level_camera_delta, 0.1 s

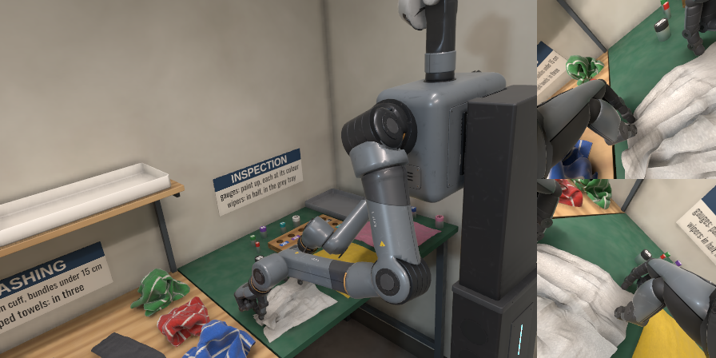R -15 747 1076, -1 100 0, -75 -1 66, 22, tips 17 20 124, 26 73 125, 6 44 75, -13 40 66. L -136 754 933, 1 100 1, 74 0 -67, 1, tips 17 -26 123, 23 -43 122, 6 -45 63, -14 -43 56. Base. Camera 770, -4 34 94, 99 13 0

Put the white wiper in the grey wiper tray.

R502500498500500500511t500493500i501507500m500500500r500500500 L500501500500500500499t501496499i500503499m500500500r500500500
